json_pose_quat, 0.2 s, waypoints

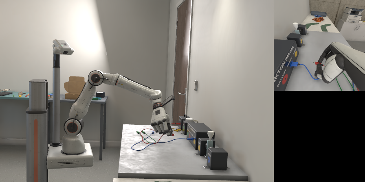R 644 -287 54, 42 -20 -89, -51 -86 -5, 0, tips 25 53 154, 26 79 156, 9 64 89, -14 61 79, -31 59 72. Base. Camera 13 -1872 507, 24 96 -11, 97 -24 3
{"arm": {"position": [0.644, -0.287, 0.054], "rotation": [0.042, 0.935, -0.263, 0.235], "gripper": 0.000, "thumb": [0.025, 0.053, 0.154], "index": [0.026, 0.079, 0.156], "middle": [0.009, 0.064, 0.089], "ring": [-0.014, 0.061, 0.079], "little": [-0.031, 0.059, 0.072]}, "base": [0.000, 0.000, 0.000]}

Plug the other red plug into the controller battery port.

{"arm": {"position": [0.672, -0.264, 0.053], "rotation": [0.016, 0.953, -0.186, 0.238], "thumb": [0.026, 0.063, 0.149], "index": [0.028, 0.070, 0.151], "ring": [-0.014, 0.062, 0.079]}}
